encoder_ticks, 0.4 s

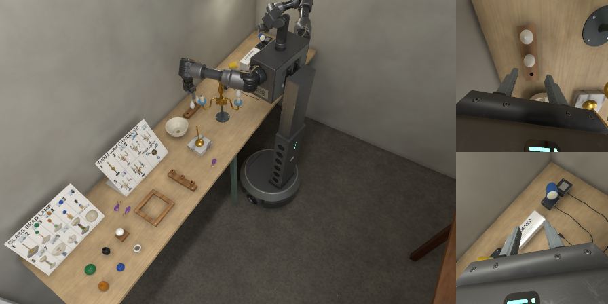R joints 115 63 -126 120 -67 -36 -9, 538 -481 328, 57 -29 -77, -47 -88 -1, 46. L joints 94 27 -127 79 -56 10 -138, 586 292 165, 0 -1 -100, -98 20 0, 55. Torso joints 937. Base. Camera -785 1344 1752, 41 -43 -80, -75 -66 -4
3362,2763,619,3418,1286,1642,1946,46,3122,2360,608,2950,1411,2167,481,55,937,0,0,2048

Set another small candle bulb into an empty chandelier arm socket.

3363,2763,620,3419,1284,1643,1947,46,3080,2330,593,2891,1438,2164,444,55,936,0,0,2048
